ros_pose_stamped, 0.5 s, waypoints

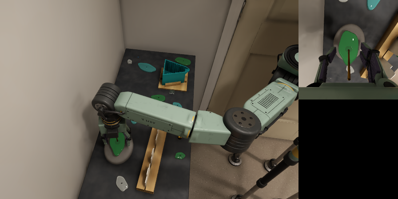R 809 245 75, 0 0 -100, -97 -24 0, 68. Camera 634 617 840, 9 -60 -80, -99 -15 0
pose: {position: {x: 0.8095, y: 0.2450, z: 0.0751}, orientation: {x: -0.787, y: 0.617, z: -0.002, w: 0.001}}
gripper: {position: 0.0680}

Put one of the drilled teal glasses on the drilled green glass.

pose: {position: {x: 0.8091, y: 0.2410, z: 0.0898}, orientation: {x: -0.790, y: 0.613, z: -0.005, w: -0.002}}
gripper: {position: 0.0693}
